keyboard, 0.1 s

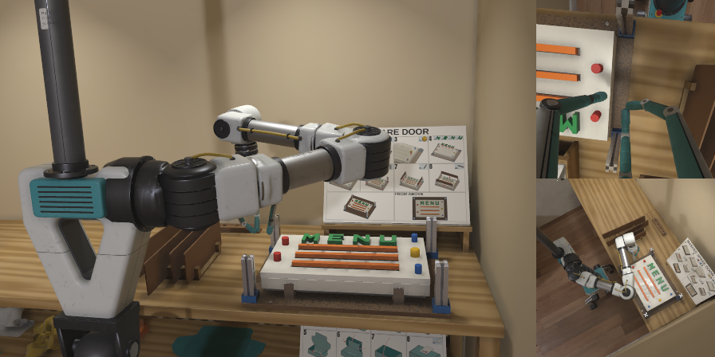R -61 469 1311, 5 100 0, -79 4 61, 25, tips 0 -42 200, 6 3 200, -6 3 200. Base. Camera 609, -2 25 97, 100 6 0

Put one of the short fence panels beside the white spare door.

> a20 f1 w12 q3
